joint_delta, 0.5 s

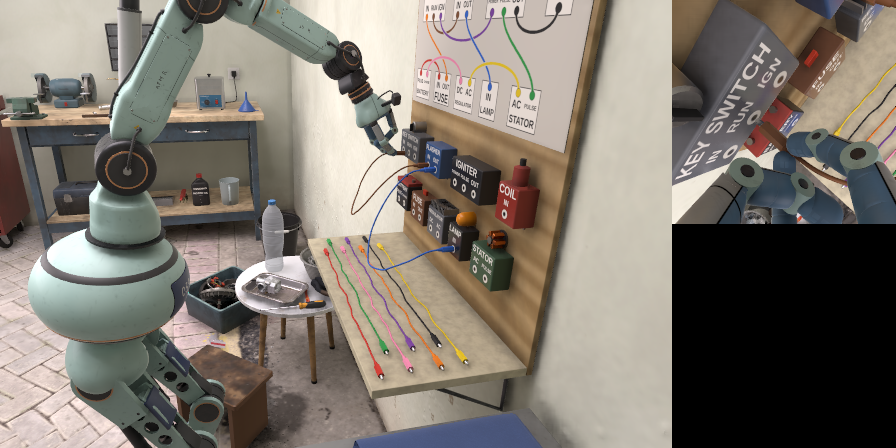R joints -20 16 95 -29 36 -152, 589 143 275, 53 -7 -84, -83 -21 -51, 17, tips 0 29 102, 8 6 145, -9 6 145. Torso joints 280. Base. Camera 329 -1035 547, 9 92 -37, 100 -9 1

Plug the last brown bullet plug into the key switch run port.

R502515474508508489487t500500500i493500497m508499496 B500500500
